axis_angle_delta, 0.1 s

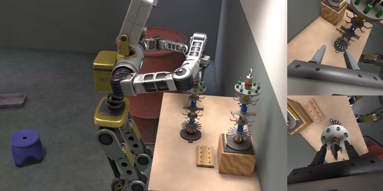R 397 -1 367, 0 0 -100, -95 31 0, 56. L 405 158 248, 29 -67 -68, -92 -39 0, 56. Base. Camera 339 -1601 1205, -11 85 -52, 99 14 1

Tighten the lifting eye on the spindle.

right position: 0.0 0.0 0.0; rotation: 0.19 0.20 0.96 0.7
left position: 0.0 0.0 0.0
base: 0.0 0.0 0.0
